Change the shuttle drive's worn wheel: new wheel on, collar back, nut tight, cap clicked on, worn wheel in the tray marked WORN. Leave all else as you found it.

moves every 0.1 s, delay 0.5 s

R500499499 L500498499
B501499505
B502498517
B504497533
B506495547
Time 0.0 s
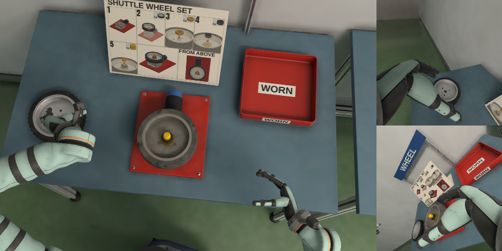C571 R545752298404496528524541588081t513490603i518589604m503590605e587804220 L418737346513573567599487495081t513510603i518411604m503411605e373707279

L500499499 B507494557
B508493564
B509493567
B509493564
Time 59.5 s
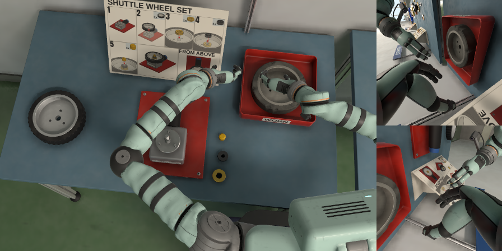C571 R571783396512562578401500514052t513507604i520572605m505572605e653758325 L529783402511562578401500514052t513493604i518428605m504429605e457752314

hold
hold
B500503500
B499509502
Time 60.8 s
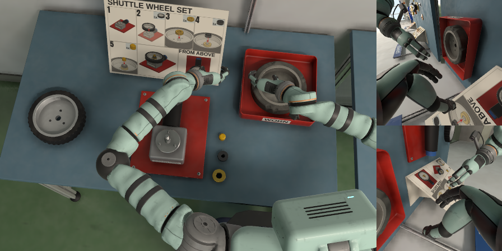C571 R559783395510562578401500513052t513507604i520572605m505572605e641757325 L516783400510562578401500512052t513493604i518428605m504429605e445752312

B490565511
B490567511
B490569512
B489569512
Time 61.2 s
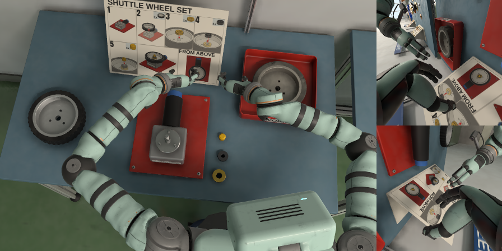C571 R533783393508562578401500510052t513507604i520572605m505572605e617757326 L490783398508562578400500510052t513493604i518428605m504429605e421752308

B489569511
B490568511
B490566512
B490563511
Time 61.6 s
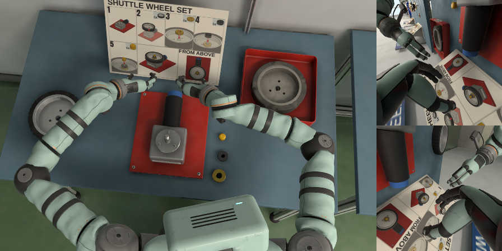C571 R499783391506562579400500507052t513507604i520572605m505572605e586757326 L456783394505562579400500507052t513493604i518428605m504429605e390752301

B491560510
B492556510
B493552509
B493546507
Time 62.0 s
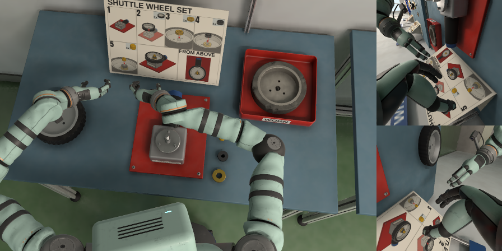C571 R462783386503562579400500504052t513507604i520572605m505572605e551757324 L419783387502562579400500503052t513493604i518428605m504429605e357752293

B494540506
B495534506
B496527505
B497520504
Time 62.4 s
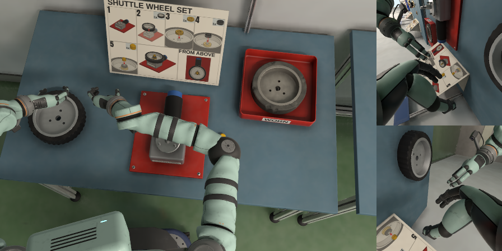C571 R430783381501562579400500500052t513507604i520572605m505572605e522757322 L387783381500562579400500500052t513493604i518428605m504429605e328752284

B498513502
B499506501
hold
hold
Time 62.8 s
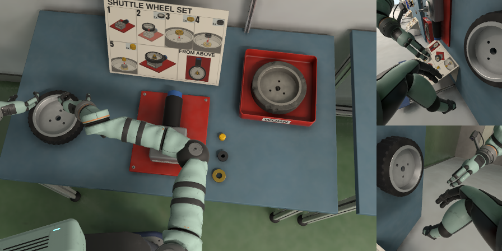C571 R408783377499562579400501498052t513507604i520572605m505572605e501757320 L365783376498562579400500498052t513493604i518428605m504429605e309752278

hold
hold
hold
hold
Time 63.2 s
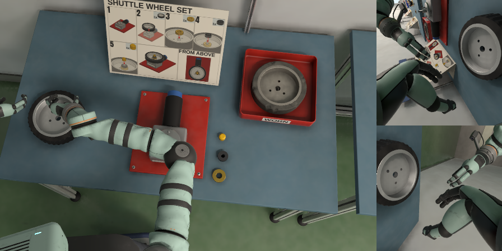C571 R401783375498562579400501497052t513507604i520572605m505572605e494758319 L358783374498562579400500497052t513493604i518428605m504429605e302752276

hold
hold
R501510498 L502510499
R501523498 L501523498
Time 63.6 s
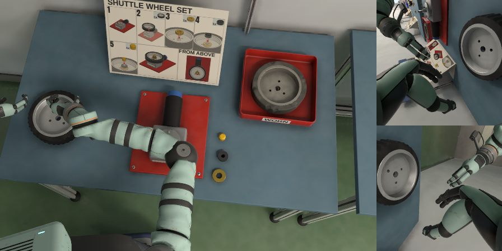C571 R401783375498562579400500497052t513507604i520572605m505572605e494757319 L358783374497562579400500497052t513493604i518428605m504429605e302752276

R501534498 L501534498
R501542498 L502541498
R501545498 L502545498
R501544497500500501500 L502544498
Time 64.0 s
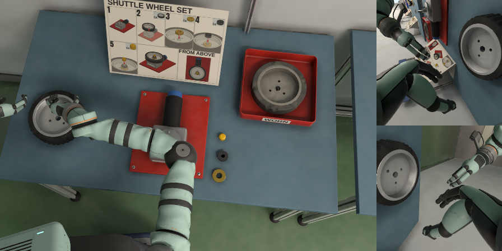C571 R401783375498562579400500497052t513507604i520572605m505572605e494757319 L358783374497562579400500497052t513493604i518428605m504429605e302752276

R502536497 L502536497
R501528498 L502528497
R501522499 L501522498
R501518498 L501518499e507512502
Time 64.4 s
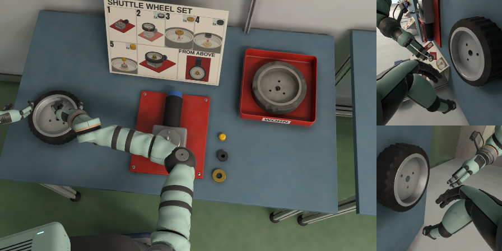C571 R401798375498562579400501497052t513507604i520572605m505572605e493767317 L358798374498562579400500497052t513493604i518428605m504429605e304761275

R501516499 L501516499e507510502
R501514499t500504500i500497500m500497500 L501514499t500496500i500504500m500503500e507511501
R501508498t500510500i500492500m500492500 L501508499t500490500i500509500m500508500
R501503499t500513500i500488500m500488500 Lt500487500i500513500m500512500
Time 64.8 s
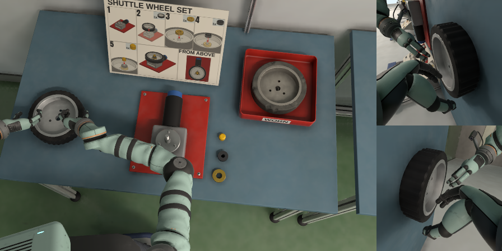C571 R401815375498562579400500498052t513507604i520572605m505572605e492777312 L359815373498562579400500497052t513493604i518428605m504429605e307772274

Rt500512500i500488500m500488500 Lt500488500i500512500m500512500
R501498499t500510500i500491500m500488500 L501498499t500490500i500511500m500511500
Rt500509500i500503500m500488500 L501498499500501500500t500503500i500511500m500511500
Rt500506498i500497499m500498498 Lt500493498i499503499m500501499
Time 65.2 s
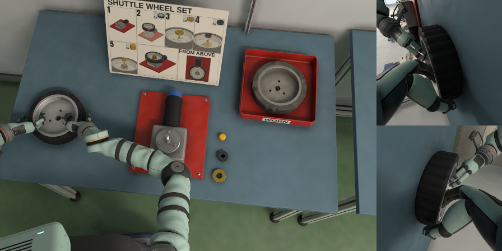C571 R401823374498562579400500497051t513507604i520571605m505571605e490782310 L359823373498562579400500497051t513493604i518429605m504429605e310777274

Rt502523491i499488496m499492494 Lt502475491i499511495m500504497
Rt503530487i498482494m499487492 Lt505459481i499519490m500508495
Rt503530487i498485495m499486493 Lt505458478i499523489m500511495
R501497498t504533484i498484495m499485493 Lt506458478i499525489m500514495
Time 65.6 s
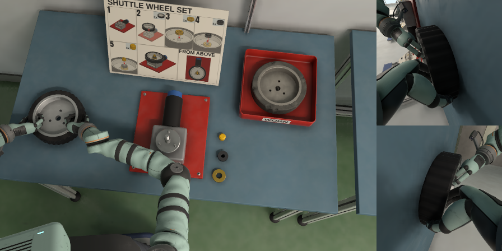C571 R401824374498562579400500498026t513520605i520559606m505557605e490782310 L358824373497562579400500497026t513481605i518443605m504443605e310777274

Rt505537481i498482494m499483492 Li498525488
R501496499t504531486i499485496m499486494 L502496498t506458477
R501492499t503527489i499487496m500488495 L502492499t505460480i498523490m501513495
R501485498t503529487i499486495m499486494 L502486499t504466485i498519493m501510496
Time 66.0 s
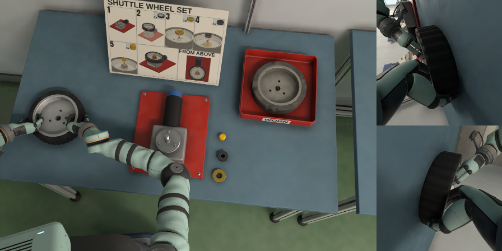C571 R401824374498562579400500498022t513522604i519557604m505556604e490782310 L358824373498562579400500497022t513479604i518446604m503444604e310778274

R500474498t503532484i499484494m499484493 L502474498t504463482i497521491m501512495
R500466497t504536481i498481493m499482492 L502465497t504459478i497524488m501513494
R501458496t504538479i498481493m499482491 L502457497t505458477i501526488m501514494
R501456496 L502455497
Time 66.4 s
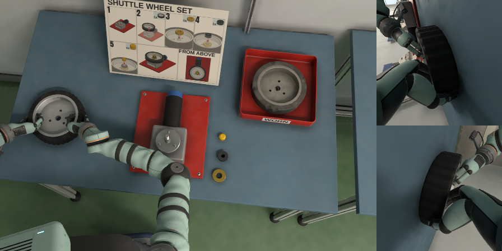C571 R401824374498562578400500498021t513523604i519557605m505556604e490782310 L358824373498562579400500497021t513479604i518446604m503445605e310777274

R501457497 L502456498e494475505
R501457498 L502457499e495476505
R504457497 L505457497e496478504
R508459494 L510458494501499500500e497478504
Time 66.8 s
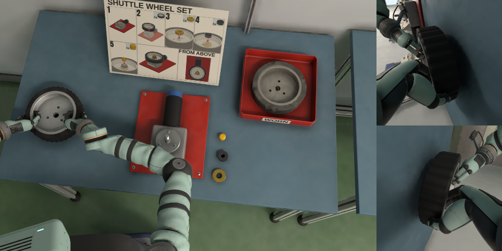C571 R401816375498562579400500498021t514523604i520556604m506556604e492778312 L358816374498562579400500498021t512479604i514446604m503445605e307772274

R518463490501499500500 L519462489501498500500
R528469486501498500500 L529469484500498500500
R536479483500498501500 L538479479500498500500
R542489480500498501500e541490488 L543489476500498500500
